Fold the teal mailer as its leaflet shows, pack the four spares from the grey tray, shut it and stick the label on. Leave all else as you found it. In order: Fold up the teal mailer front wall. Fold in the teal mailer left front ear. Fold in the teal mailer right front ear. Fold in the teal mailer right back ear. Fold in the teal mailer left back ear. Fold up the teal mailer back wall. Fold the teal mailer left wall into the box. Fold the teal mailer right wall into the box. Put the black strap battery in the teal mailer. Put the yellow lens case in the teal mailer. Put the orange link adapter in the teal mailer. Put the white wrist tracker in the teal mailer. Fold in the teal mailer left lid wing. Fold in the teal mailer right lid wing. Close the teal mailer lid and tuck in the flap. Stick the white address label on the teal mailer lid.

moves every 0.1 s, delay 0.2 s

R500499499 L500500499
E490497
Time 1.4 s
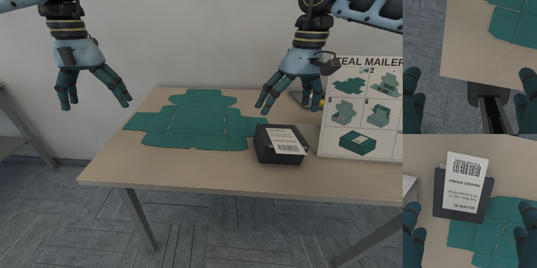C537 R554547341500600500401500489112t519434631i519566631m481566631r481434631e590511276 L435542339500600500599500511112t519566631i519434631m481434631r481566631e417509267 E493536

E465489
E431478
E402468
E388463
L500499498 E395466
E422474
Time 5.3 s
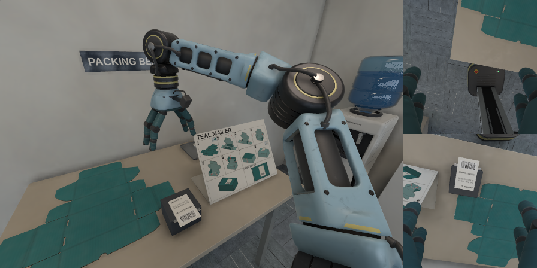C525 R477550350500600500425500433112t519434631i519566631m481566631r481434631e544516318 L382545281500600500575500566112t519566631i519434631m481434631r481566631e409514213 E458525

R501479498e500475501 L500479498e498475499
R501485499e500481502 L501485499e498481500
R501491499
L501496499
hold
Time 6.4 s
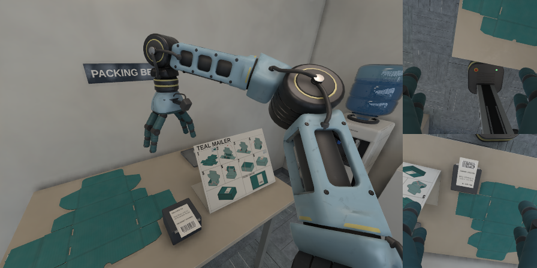C525 R477552350500600500425500433112t519434631i519566631m481566631r481434631e544517318 L382547281500600500575500566112t519566631i519434631m481434631r481566631e408514212 E458525

B531511490
B539514488
B545517486
B550519485
B553519484
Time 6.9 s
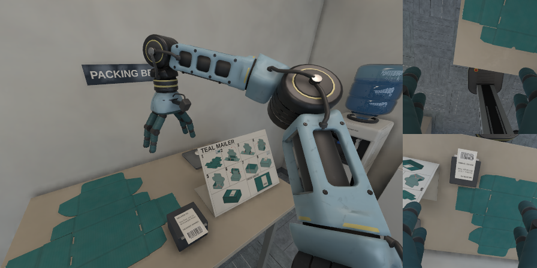C525 R477552351500600500425500433112t519434631i519566631m481566631r481434631e543517319 L381547281500600500575500566112t519566631i519434631m481434631r481566631e408514213 E458525

B554519484
B553519484
B551519484
B547518485
B541515487
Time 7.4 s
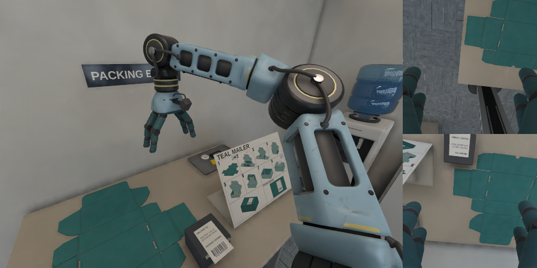C525 R477552350500600500425500433112t519434631i519566631m481566631r481434631e544517318 L382547281500600500575500566112t519566631i519434631m481434631r481566631e408514212 E458525

B534512489
B525509492
B516507495
hold
hold
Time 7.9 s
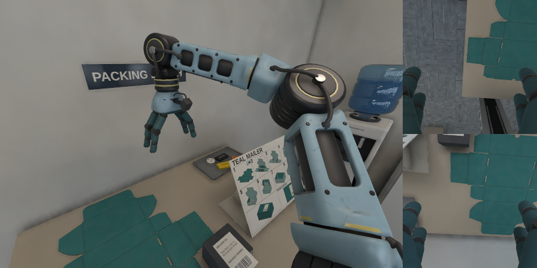C525 R478552350500600500425500433112t519434631i519566631m481566631r481434631e546516318 L382547280500600500575500566112t519566631i519434631m481434631r481566631e409513211 E458525

hold
hold
hold
hold
hold
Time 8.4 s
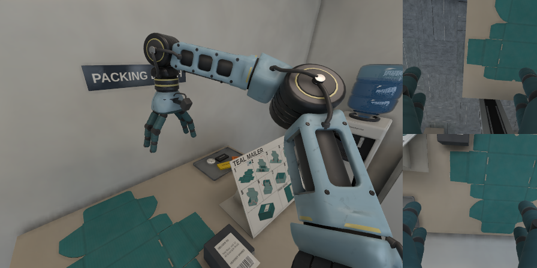C525 R477551350500600500425500433112t519434631i519566631m481566631r481434631e544517319 L382547281500600500575500566112t519566631i519434631m481434631r481566631e408514212 E458525

hold
hold
hold
hold
hold
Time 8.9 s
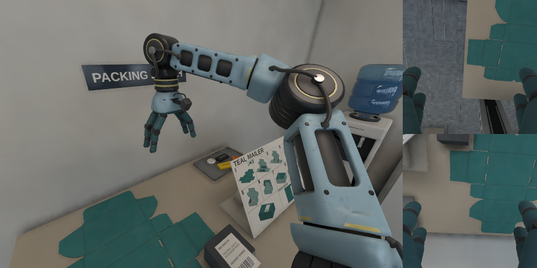C525 R477552350500600500425500433112t519434631i519566631m481566631r481434631e544517318 L382547281500600500575500566112t519566631i519434631m481434631r481566631e408514212 E458525

E507509
E524533
E548565
E568592
E575601
